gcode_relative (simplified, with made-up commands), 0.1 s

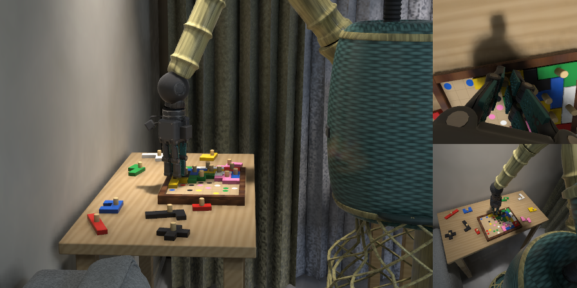R 613 -49 53, 0 0 -100, -45 -89 0, 13. Camera 406 1597 502, 5 -97 -22, -100 -5 0

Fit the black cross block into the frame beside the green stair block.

G91 G1 X0.4 Y-0.5 Z1.7 A0.0 B0.0 C0.0 S20.5
